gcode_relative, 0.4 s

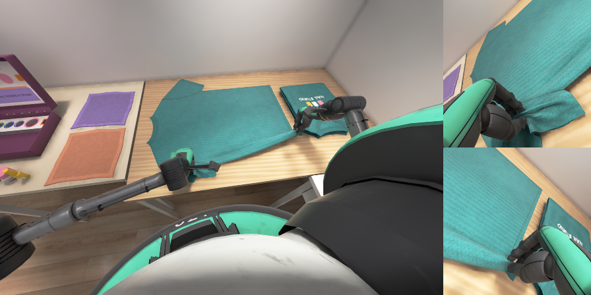R 350 -482 72, -12 4 -99, 97 -19 -12, 0, tips 16 38 126, 23 52 126, 4 52 126, -12 47 122, -28 49 109. L 348 -1 37, 0 1 -100, -98 20 0, 1, tips 16 -36 124, 22 -52 126, 4 -52 125, -13 -48 122, -27 -49 109. Base. Head -20 56. Camera 86 -24 573, 49 -19 -85, -34 -94 2

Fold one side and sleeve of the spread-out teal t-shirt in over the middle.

T2 G91 G1 X15.8 Y-3.3 Z32.8 A0.5 B1.5 C0.0 S0.0
T2 M100 (thumb) 0.1 -1.0 -0.2
T2 M100 (index) -0.1 1.1 -0.2
T2 M100 (middle) -0.3 1.0 0.0
